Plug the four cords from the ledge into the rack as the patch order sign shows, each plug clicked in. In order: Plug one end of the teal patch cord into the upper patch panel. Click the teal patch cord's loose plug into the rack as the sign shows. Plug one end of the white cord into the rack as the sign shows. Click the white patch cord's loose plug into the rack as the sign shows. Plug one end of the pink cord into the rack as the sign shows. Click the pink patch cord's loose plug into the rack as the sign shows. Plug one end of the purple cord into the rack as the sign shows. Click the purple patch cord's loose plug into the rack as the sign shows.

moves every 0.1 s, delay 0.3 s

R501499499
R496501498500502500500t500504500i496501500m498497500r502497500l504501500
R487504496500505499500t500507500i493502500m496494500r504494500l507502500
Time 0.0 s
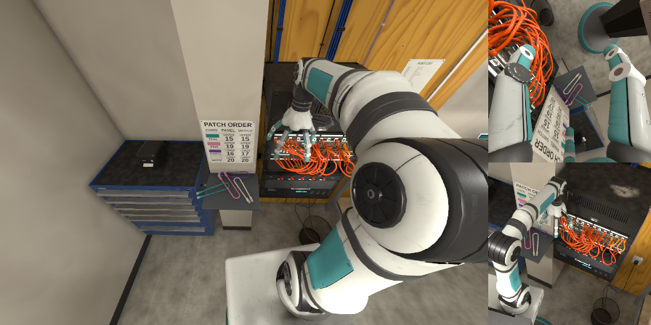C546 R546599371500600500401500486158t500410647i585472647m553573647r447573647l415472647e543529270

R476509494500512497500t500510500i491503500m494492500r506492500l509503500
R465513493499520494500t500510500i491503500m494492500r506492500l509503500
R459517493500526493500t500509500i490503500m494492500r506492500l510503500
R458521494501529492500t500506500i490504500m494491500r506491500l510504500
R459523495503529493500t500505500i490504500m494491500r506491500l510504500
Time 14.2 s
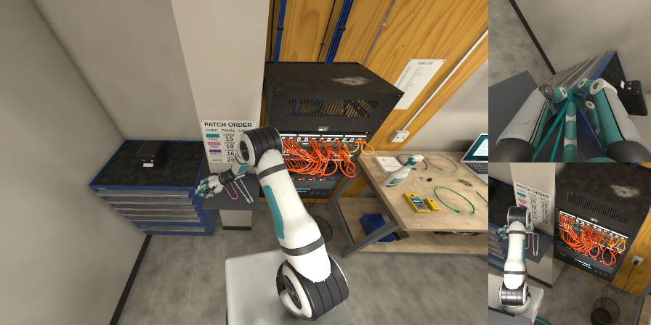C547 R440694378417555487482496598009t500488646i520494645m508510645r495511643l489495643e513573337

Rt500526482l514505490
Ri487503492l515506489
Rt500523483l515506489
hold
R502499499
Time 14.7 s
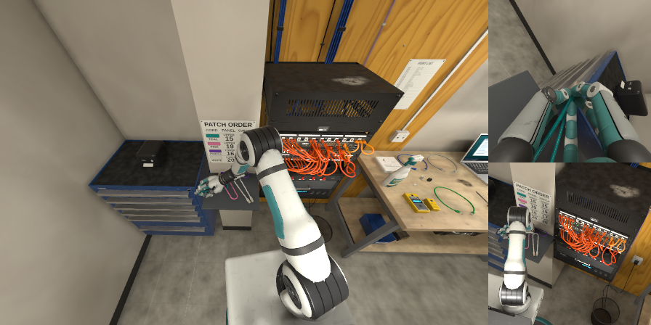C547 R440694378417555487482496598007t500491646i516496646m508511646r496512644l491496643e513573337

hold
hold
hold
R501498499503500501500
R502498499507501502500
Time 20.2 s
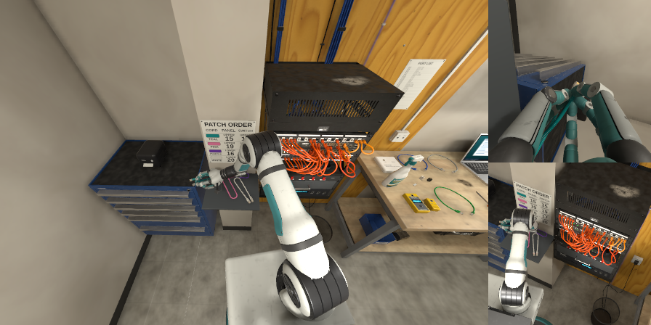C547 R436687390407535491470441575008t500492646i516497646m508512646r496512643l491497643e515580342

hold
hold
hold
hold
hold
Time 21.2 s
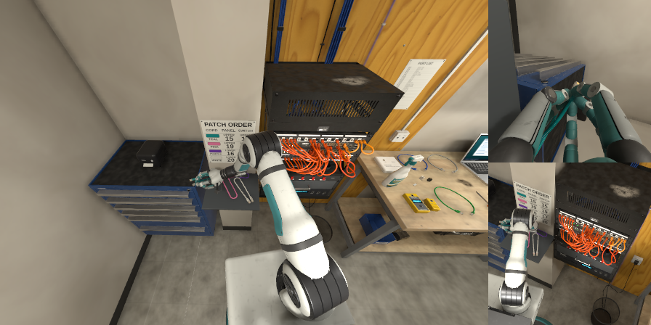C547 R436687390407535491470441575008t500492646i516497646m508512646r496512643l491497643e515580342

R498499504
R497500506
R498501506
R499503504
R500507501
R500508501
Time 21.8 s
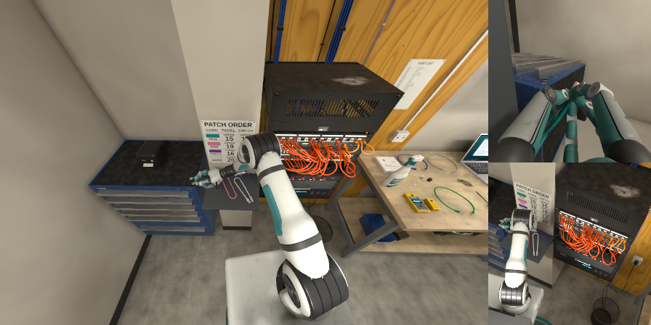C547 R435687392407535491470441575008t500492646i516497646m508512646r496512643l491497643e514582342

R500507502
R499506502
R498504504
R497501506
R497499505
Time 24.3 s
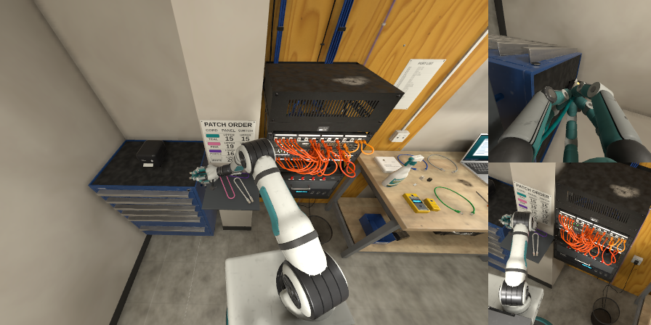C547 R428688402404527500481432571008t500492646i516497646m508512646r496513643l490497643e512590345

R493497503
R491496502501501501500
R491496500
R491496499500500500500
R491496500
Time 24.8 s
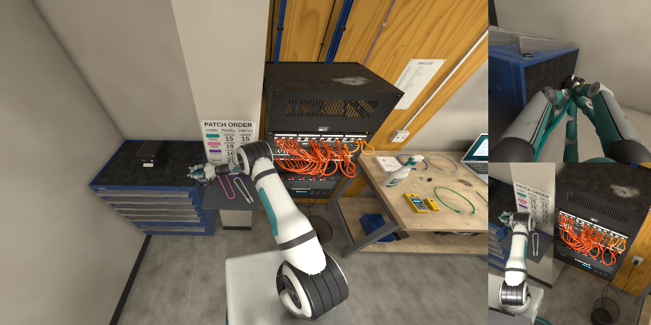C547 R425687406403524504485429569008t500492646i516497646m508512646r496513643l491497643e510592345

R491496500
R491496500
R492496500
R494496500
R496497500
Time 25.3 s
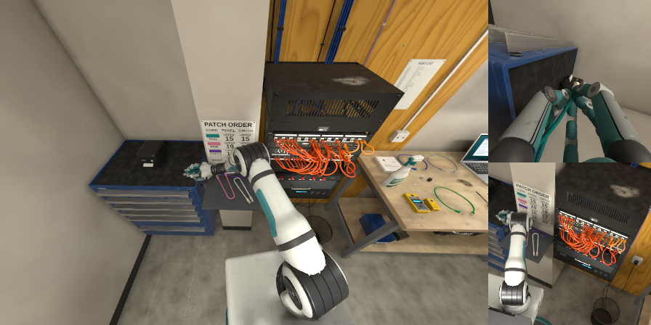C547 R419686407403524504486429569008t500492646i516497646m508512646r496513643l491497643e508593344

hold
hold
hold
hold
hold
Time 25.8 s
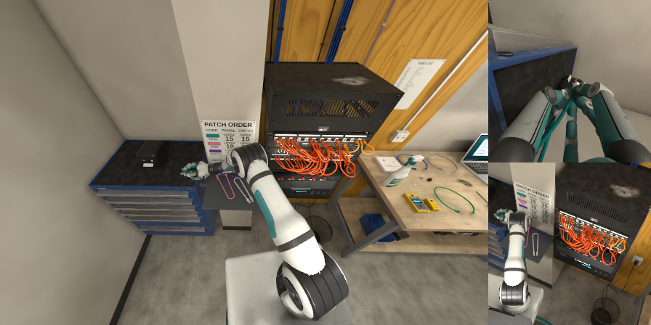C547 R415685407403524504485429569008t500492646i516497646m508512646r496513643l491497643e506594343

B496501500
B486504500
B471508500
B457512499
B449514499
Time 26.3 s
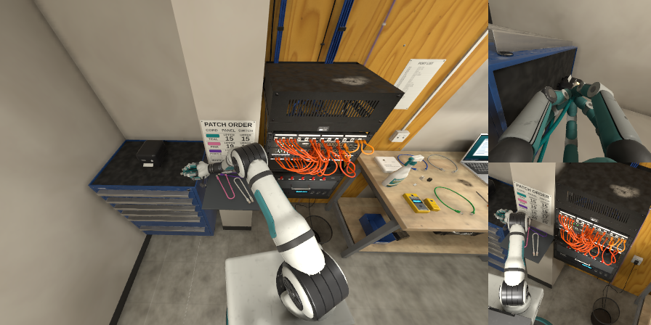C547 R416685407403524504486429569008t500492646i516497646m508512646r496513643l491497643e506594343

B446515499
B448514500
B456512500
B468508500
B483504500
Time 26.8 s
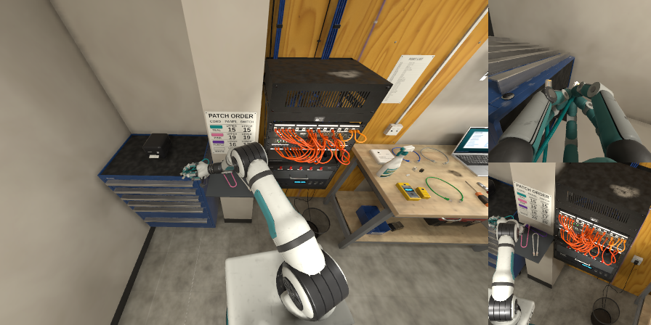C546 R415685407403524504485429569008t500492646i516497646m508512646r496513643l490497643e506593343

hold
hold
hold
hold
hold
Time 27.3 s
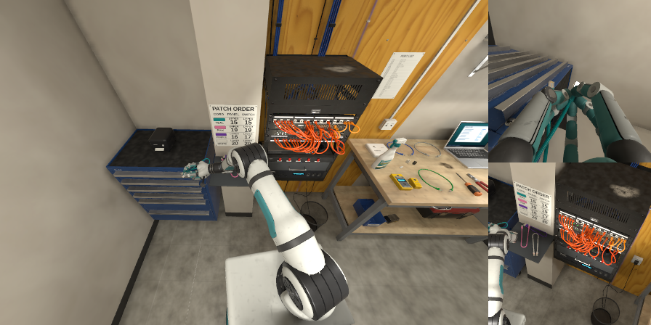C546 R416685408403524504486429569008t500492646i516497646m508512646r496513643l490497643e506594345

hold
hold
hold
hold
hold
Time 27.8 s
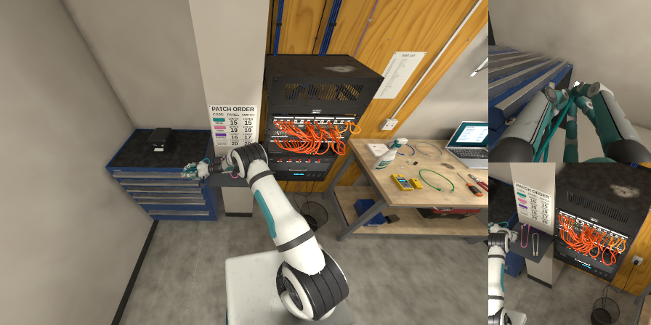C547 R416685407403524504485429569008t500492646i516497646m508512646r496513643l490497643e506594343

hold
hold
hold
hold
hold
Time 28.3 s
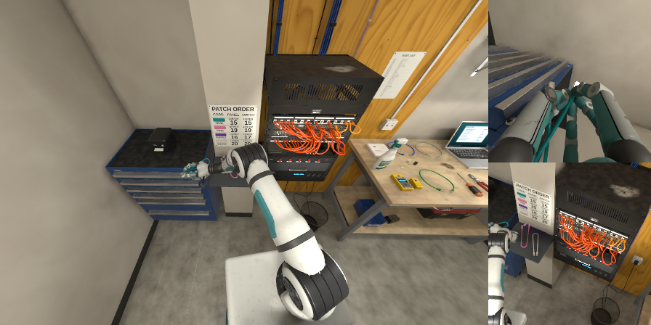C547 R416685407403524504485429569008t500492646i516497646m508512646r496513643l490497643e506594343

R509488499498501499500
R518476500495502498500
R529463501493503497500
R538455502490504496500
R543452502488505496500
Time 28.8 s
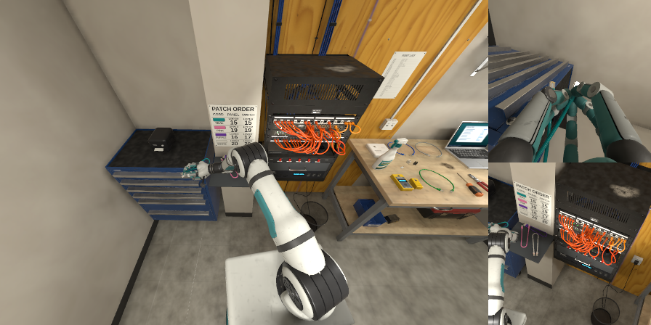C547 R417684407403525504485430570008t500492646i516497646m508512646r496513643l490497643e507592343

R546453502487506495500
R547454502487507495500
R548454503487507495500
R549456503487508495500
R550457503487509494500
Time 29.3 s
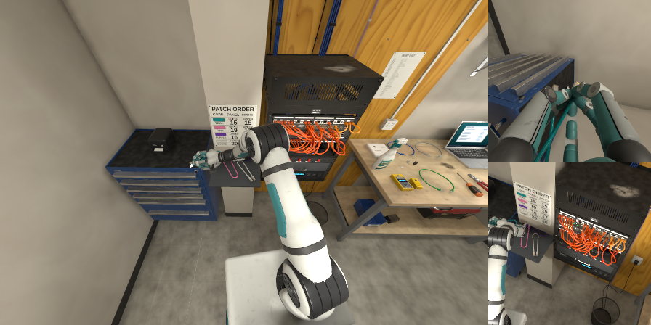C547 R436662409406533508488446583008t500492646i516497646m508512646r496513643l490497643e519568336

R551458503487510494500
R552459503487511494500
R553461502487512494500
R553462503487513494500
R555464503486514495500
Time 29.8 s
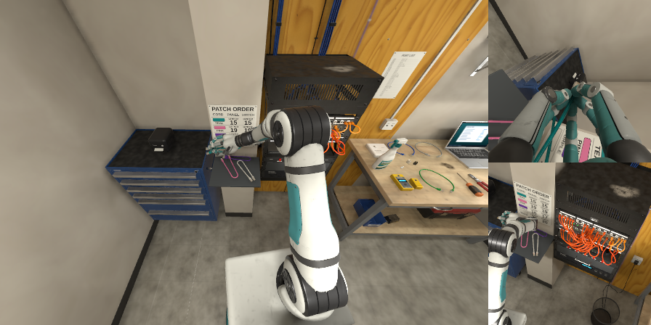C547 R463639411411544514499468595008t500492646i516497646m508512646r496513643l490497643e533549322

R556466503487515495500
R557469503487517494500
R557471503487518494500
R558473503488519495500
R560475504489520496500
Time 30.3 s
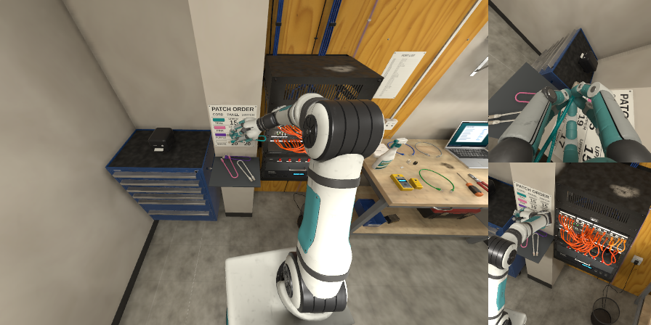C547 R492620413421557522521491597008t500492646i516497646m508512646r496513643l490497643e542539307

R561478503489522496500
R561481503489523495500
R561485503490524496500
R562489504491525496500
R563492504492526497500
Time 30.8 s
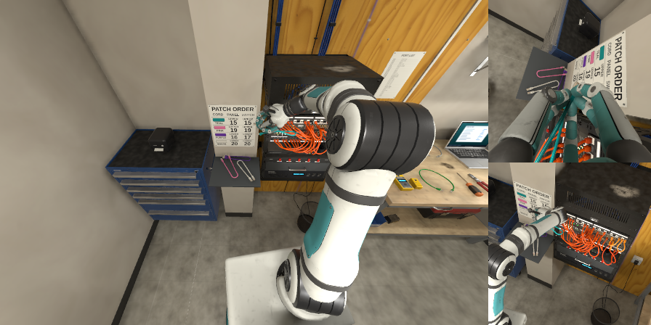C546 R524607415437570534556509583008t500492646i516497646m508512646r496513643l490497643e547535297

R563494503493526497500
R562498503494527497500
R562501503496528498500
R562505503497528498500
R561508503498528498500
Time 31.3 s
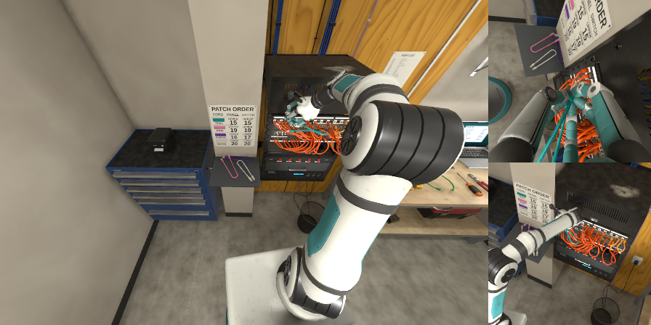C546 R558601418461580546587517546008t500492646i516497646m508512646r496513643l490497643e551534293

R560513503499528499500
R557517503500527499500
R545516502501522499500
R529513502501515499500
R514507500
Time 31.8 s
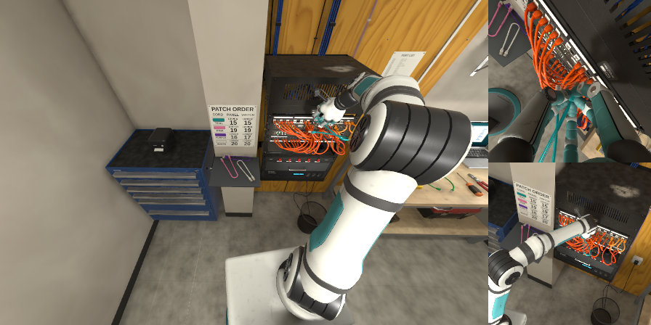C546 R592605420489583554599516495008t500492646i516497646m508512646r496513643l490497643e556535295

R504502499500502499500
hold
hold
hold
hold
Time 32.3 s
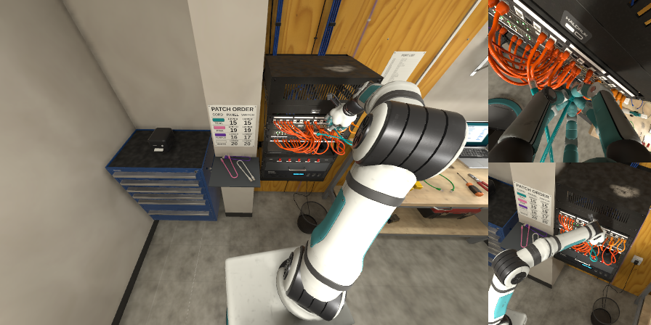C547 R607611421503583556595515472008t500492646i516497646m508512646r496513643l490497643e559537298

R498500499
hold
hold
hold
R500502503500499501500
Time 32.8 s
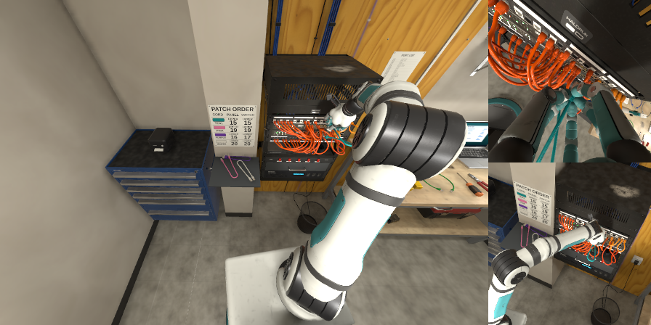C546 R607611421503583556595515472008t500492646i516497646m508512646r496513643l490497643e559537298

R499505508501497503500
R499510514501496505500
R500513518501495506500
R500513519501495505500
R500510517501496504500
